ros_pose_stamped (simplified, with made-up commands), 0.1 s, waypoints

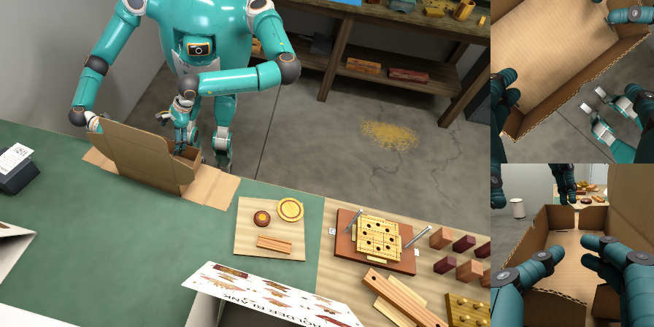R 534 -103 83, 19 97 -13, 98 -18 8, 16, tips 0 -17 145, 12 17 147, -12 17 147. L 504 12 117, 9 -32 -94, -76 -64 15, 114, tips 0 66 146, 12 -65 147, -12 -65 147. Base. Camera 1192 344 962, -60 -6 -80, -18 98 7
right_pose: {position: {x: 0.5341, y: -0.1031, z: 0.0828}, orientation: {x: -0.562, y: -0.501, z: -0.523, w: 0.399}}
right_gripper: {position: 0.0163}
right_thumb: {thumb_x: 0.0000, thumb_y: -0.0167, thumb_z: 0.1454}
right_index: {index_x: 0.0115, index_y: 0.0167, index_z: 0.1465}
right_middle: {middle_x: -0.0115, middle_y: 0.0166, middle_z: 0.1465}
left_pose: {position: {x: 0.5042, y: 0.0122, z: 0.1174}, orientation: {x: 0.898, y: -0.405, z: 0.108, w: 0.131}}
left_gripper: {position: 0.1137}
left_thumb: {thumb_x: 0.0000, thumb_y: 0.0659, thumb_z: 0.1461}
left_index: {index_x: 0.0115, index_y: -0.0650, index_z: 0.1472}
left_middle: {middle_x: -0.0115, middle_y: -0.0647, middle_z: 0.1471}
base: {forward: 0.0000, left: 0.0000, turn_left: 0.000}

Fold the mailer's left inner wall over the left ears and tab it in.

right_pose: {position: {x: 0.5356, y: -0.1031, z: 0.0690}, orientation: {x: -0.561, y: -0.499, z: -0.525, w: 0.402}}
right_gripper: {position: 0.0021}
right_thumb: {thumb_x: 0.0000, thumb_y: -0.0049, thumb_z: 0.1405}
right_index: {index_x: 0.0115, index_y: 0.0073, index_z: 0.1431}
right_middle: {middle_x: -0.0115, middle_y: 0.0077, middle_z: 0.1430}
left_pose: {position: {x: 0.5306, y: 0.0572, z: 0.1187}, orientation: {x: 0.905, y: -0.366, z: 0.169, w: 0.134}}
left_gripper: {position: 0.0975}
left_thumb: {thumb_x: 0.0000, thumb_y: 0.0576, thumb_z: 0.1460}
left_index: {index_x: 0.0115, index_y: -0.0543, index_z: 0.1471}
left_middle: {middle_x: -0.0115, middle_y: -0.0540, middle_z: 0.1470}
base: {forward: -0.0006, left: 0.0001, turn_left: 0.000}
